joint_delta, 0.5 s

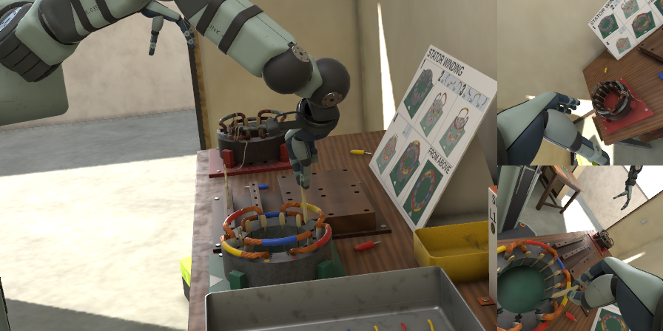R joints 128 45 -24 74 -48 -60 -94, 428 -437 162, -1 1 -100, 10 100 1, 1, tips 12 29 105, 13 48 106, 5 37 61, -8 34 54. L joints 169 -12 -20 139 -23 4 -7, 424 234 298, 1 0 -100, -100 0 -1, 81, tips 13 10 103, 18 -89 104, 3 -89 105, -11 -90 102. Torso joints 781. Base. Camera -48 -1507 574, 32 89 -31, 92 -37 -10

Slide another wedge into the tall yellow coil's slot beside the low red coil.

R470508526477505500500499t500502499i500498499m500500500r500500500 L500500500500500500499500 B500500500
